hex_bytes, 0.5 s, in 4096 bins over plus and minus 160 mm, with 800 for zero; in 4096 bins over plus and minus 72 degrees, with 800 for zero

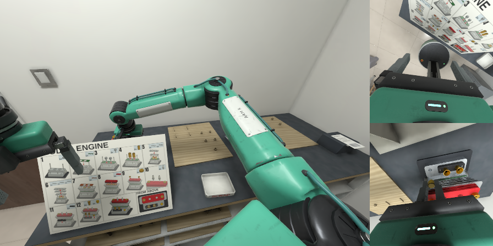R -251 432 463, -3 98 20, -99 -1 -11, 17. L -293 240 147, 0 100 0, 85 0 53, 110. Base. Head -32 33. Camera 557, 0 55 84, 100 0 0

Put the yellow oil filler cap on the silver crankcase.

87C7F7A43800800800FF4800800800800800800000800800800800800
